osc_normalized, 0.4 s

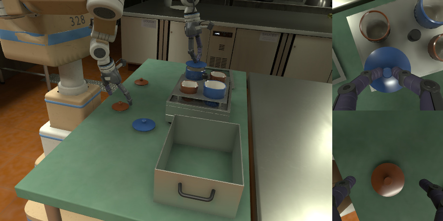R 248 -48 852, 15 31 -94, 90 -44 0, 106, tips 0 -62 146, 0 61 146. L 528 111 1005, 23 -7 -97, -27 -96 0, 11, tips 0 14 145, 0 -14 146. Base. Camera 642 -928 1343, -19 85 -50, 97 25 6

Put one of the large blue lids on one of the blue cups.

[0.000, 0.000, 0.000, 0.000, 0.000, 0.000, -0.25, 0.000, 0.095, 0.000, 0.000, -0.085, -0.004, -0.003, -0.002, -0.029, 0.000, 0.000, 0.000, 1.00, 0.000, 0.000, 0.000, 0.000, 0.000, 0.000, 0.000, 0.000, 0.000]
